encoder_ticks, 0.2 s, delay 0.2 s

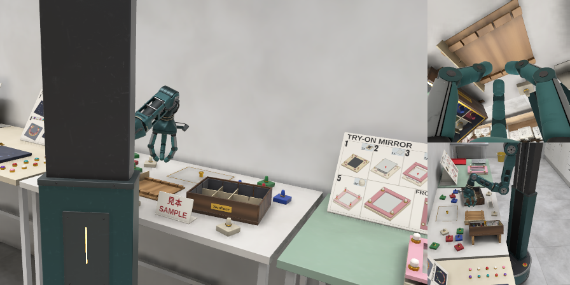R joints 34 0 119 22 -93 150, 354 -138 124, -12 7 -99, -99 -6 12, 23, tips 0 -20 152, 17 10 153, -17 10 152. Torso joints 823. Base. Camera -1109 -266 538, 97 -4 -23, -3 -100 6
2436,2045,3402,2301,991,3759,23,0,-20,152,17,10,153,-17,10,152,823,0,0,2048

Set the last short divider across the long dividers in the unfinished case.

2436,2045,3401,2302,991,3759,23,0,-20,152,16,10,153,-17,10,152,823,0,0,2106
